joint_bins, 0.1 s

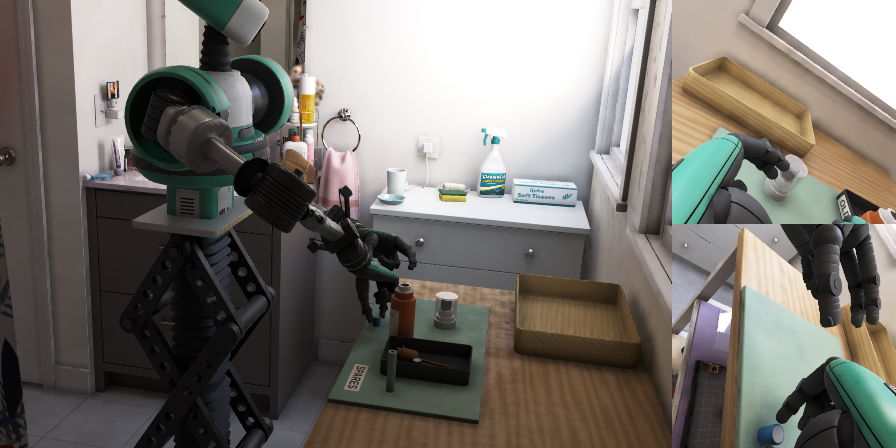R joints 72 29 -113 108 23 -43 48, 373 34 877, 18 -10 -98, 49 87 0, 13, tips 15 25 124, 15 64 126, 6 44 74, -10 40 66, -21 39 60. L joints -28 41 -15 121 -15 -7 120, 383 126 968, 40 -86 -33, -91 -42 0, 76, tips 15 -1 124, 24 -92 126, 7 -93 125, -10 -40 66, -22 -40 59. Torso joints 389. Base. Camera 657 -1541 1529, -23 94 -27, 97 25 4

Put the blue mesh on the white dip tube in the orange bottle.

128 128 128 128 128 128 128 19 128 129 128 128 128 128 128 128 128 128 128 128 128 128 128 128 128 128 128 128 128 128 204 128 128 128 128 128 128 128 128 128 128 128 128 128 128 128 128 128 128 128
